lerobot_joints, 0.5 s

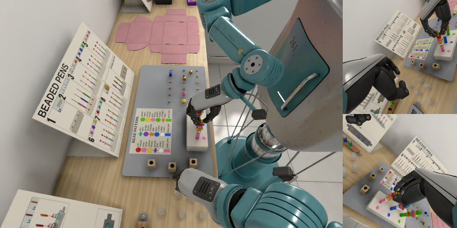R joints 74 -5 -92 106 34 -109 107, 362 97 174, 0 1 -100, 100 -7 0, 8, tips 14 35 125, 24 57 126, 6 58 125. L joints 83 88 -90 130 73 -45 16, 393 312 212, 0 -1 -100, -86 51 0, 13, tips 17 -27 106, 17 -66 107, 6 -44 74. Torso joints 360. Base. Camera 438 398 660, 2 -55 -84, -100 -3 -1
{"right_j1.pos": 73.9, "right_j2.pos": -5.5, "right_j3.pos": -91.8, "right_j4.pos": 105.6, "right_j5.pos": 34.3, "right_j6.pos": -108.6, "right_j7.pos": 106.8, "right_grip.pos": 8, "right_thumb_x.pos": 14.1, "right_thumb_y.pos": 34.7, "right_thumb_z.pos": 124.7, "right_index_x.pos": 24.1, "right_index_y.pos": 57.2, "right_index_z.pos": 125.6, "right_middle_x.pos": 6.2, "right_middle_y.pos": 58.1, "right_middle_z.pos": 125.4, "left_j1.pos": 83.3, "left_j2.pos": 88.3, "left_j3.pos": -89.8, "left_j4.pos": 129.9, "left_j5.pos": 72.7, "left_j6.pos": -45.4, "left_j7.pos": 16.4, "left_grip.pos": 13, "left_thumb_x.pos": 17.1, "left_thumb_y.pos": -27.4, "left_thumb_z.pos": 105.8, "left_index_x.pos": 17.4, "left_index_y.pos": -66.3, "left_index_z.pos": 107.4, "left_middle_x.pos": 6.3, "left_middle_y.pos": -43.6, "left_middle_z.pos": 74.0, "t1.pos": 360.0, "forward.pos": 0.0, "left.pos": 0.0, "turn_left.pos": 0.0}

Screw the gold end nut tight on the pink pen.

{"right_j1.pos": 78.7, "right_j2.pos": 3.9, "right_j3.pos": -94.7, "right_j4.pos": 113.0, "right_j5.pos": 36.0, "right_j6.pos": -87.4, "right_j7.pos": 84.8, "right_grip.pos": 19, "right_thumb_x.pos": 14.9, "right_thumb_y.pos": 29.5, "right_thumb_z.pos": 124.7, "right_index_x.pos": 23.6, "right_index_y.pos": 62.2, "right_index_z.pos": 125.6, "right_middle_x.pos": 6.2, "right_middle_y.pos": 62.7, "right_middle_z.pos": 125.4, "left_j1.pos": 83.4, "left_j2.pos": 88.4, "left_j3.pos": -89.7, "left_j4.pos": 129.9, "left_j5.pos": 72.8, "left_j6.pos": -45.4, "left_j7.pos": 16.4, "left_grip.pos": 14, "left_thumb_x.pos": 16.8, "left_thumb_y.pos": -27.5, "left_thumb_z.pos": 105.7, "left_index_x.pos": 17.4, "left_index_y.pos": -66.2, "left_index_z.pos": 107.3, "left_middle_x.pos": 6.3, "left_middle_y.pos": -43.8, "left_middle_z.pos": 73.5, "t1.pos": 359.6, "forward.pos": 0.0, "left.pos": 0.0, "turn_left.pos": 0.0}
